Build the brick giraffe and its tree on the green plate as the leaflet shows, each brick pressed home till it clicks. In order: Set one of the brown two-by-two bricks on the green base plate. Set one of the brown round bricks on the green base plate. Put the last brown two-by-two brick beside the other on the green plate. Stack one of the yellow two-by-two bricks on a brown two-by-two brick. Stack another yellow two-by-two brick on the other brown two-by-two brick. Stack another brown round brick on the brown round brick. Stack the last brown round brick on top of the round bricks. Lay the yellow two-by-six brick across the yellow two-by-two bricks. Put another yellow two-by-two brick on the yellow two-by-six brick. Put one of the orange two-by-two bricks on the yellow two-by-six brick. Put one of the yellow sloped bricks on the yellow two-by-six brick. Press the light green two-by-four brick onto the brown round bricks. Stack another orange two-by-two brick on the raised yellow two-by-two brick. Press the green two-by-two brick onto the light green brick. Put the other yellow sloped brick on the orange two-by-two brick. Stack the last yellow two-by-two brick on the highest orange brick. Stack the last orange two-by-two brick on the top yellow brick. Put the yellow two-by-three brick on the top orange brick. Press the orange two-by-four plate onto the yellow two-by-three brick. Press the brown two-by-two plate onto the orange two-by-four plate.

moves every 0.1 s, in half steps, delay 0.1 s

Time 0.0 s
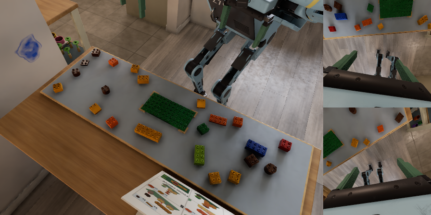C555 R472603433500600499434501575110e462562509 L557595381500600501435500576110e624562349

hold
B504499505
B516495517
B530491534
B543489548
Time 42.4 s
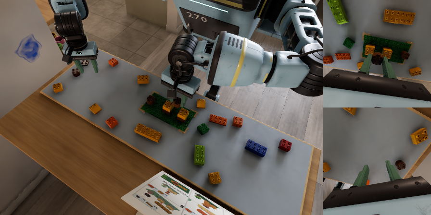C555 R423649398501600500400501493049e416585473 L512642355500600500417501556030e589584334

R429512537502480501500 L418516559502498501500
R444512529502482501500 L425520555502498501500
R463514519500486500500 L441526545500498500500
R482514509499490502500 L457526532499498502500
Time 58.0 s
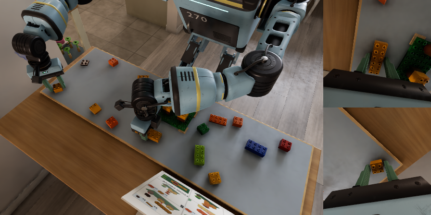C555 R392660384500600500408500461033e420593454 L488662333500600500546500589034e564597344

hold
hold
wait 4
R500498500 L500498500
R500488500e500486500 L500488500
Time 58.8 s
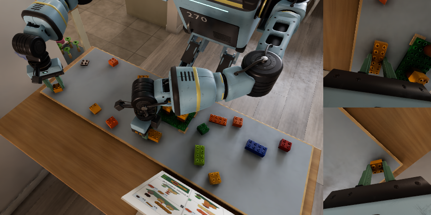C555 R392660384500600500408500461031e420593454 L488662333500600500545500589030e564597344

R500474500 L500474500
R501460498 L500460500
R500456500 L500456500
R497470500 L500470500
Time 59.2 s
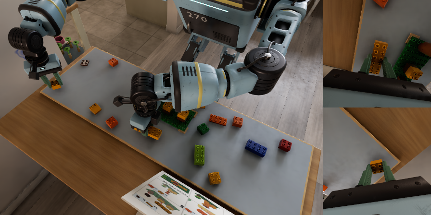C555 R392654383500600500408500461031e420590455 L488655333500600500545500589030e564594344

hold
R500500500
hold
L502500501500502500500
L509492508
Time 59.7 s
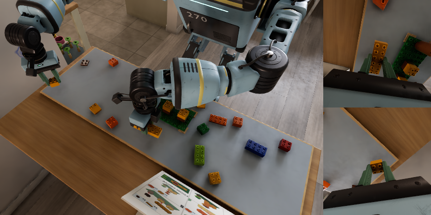C555 R392651384500600500408500461031e420588455 L488653333500600500545500589030e564593343

L518484513500504500500e520484488
L530478520500506500500e531478482
L542474531
L557474541501504498500
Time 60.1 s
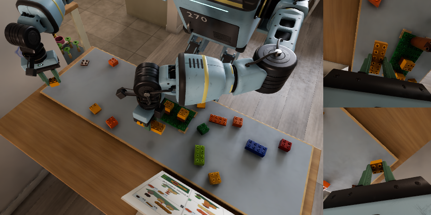C555 R392651384500600500408500461031e420588455 L492650336500600500548500588030e569590341

L566472548501506498500
L568478550501506498500
L565484547e558486484
L555496541500504500500
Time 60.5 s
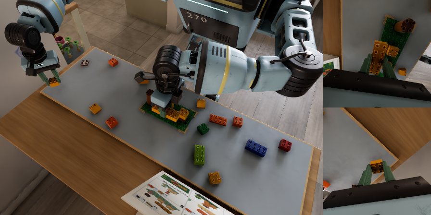C555 R392651384500600500408500461031e420589455 L506644346500600500551500586030e582587336

L541506532500506500500
L523516517
L507520504
L500514500
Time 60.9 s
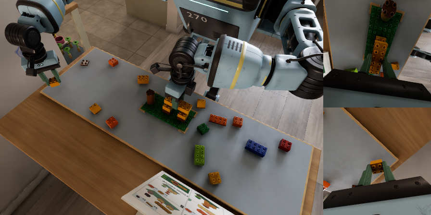C555 R392651384500600500408500461031e420588455 L515645353500600500554501584030e589587334

hold
hold
hold
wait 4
L497508503496500505500
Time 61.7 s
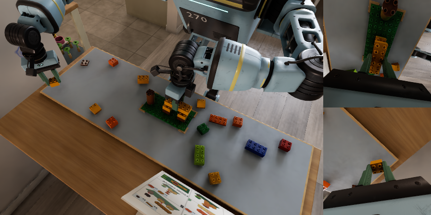C555 R392651384500600500408500461031e420588455 L515647353500600500553500584030e589588334

L498516506494500508500
L498516506495500506500
L495512503
L492508501
